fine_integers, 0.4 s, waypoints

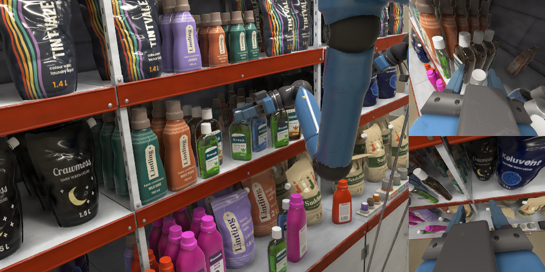R 546 -210 569, 72 35 -60, 44 -90 0, 57. L 516 319 515, 31 91 -28, 94 -33 0, 54. Base. Camera -627 782 810, 92 -27 -28, -31 -95 -8
54613,-20956,56878,-25752,-6036,-12832,5658,51644,31926,51476,-16922,-12021,-12661,5383,0,0,0

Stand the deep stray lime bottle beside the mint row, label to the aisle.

54566,-20925,56868,-25763,-6040,-12793,5658,51756,31837,51494,-19235,-9866,-14282,5645,56,-36,-2
